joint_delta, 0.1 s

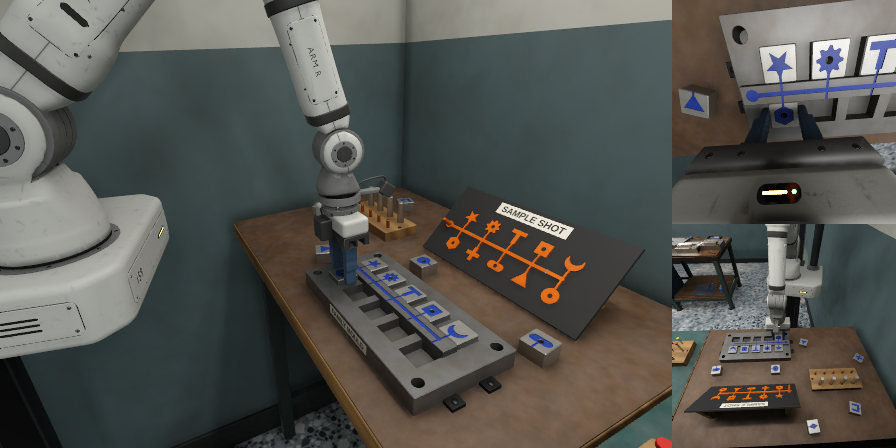R joints -4 40 124 0 15 -10, 483 29 43, 1 0 -100, 24 -97 0, 39. Torso joints 583. Base. Camera 352 -566 400, 18 90 -40, 98 -22 -4

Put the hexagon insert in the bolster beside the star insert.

R501502496506506494515 B500500500
